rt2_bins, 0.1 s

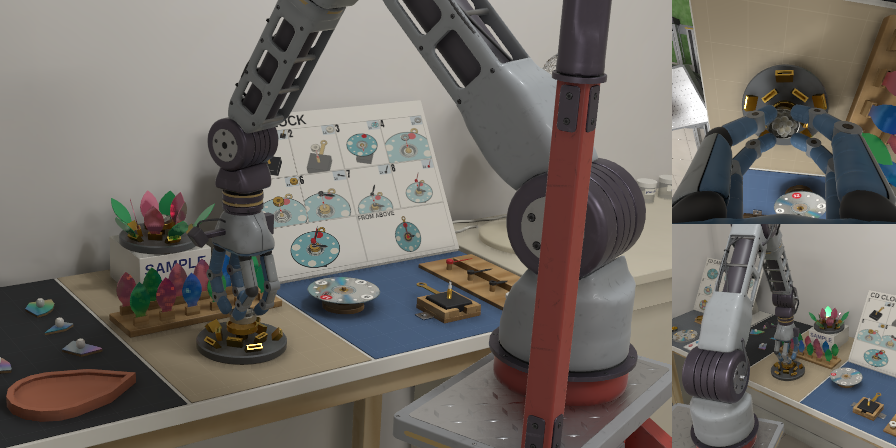R 772 -5 888, -1 0 -100, 98 -20 -1, 14, tips 19 -15 145, 18 16 145, -18 15 145, -18 -18 145. Base. Camera -248 1167 1516, 56 -77 -30, -80 -60 4

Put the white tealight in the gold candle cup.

0 128 128 128 128 128 128 255 128 128 128 128 128 128 128 128 128 128 128 128 128 128 128
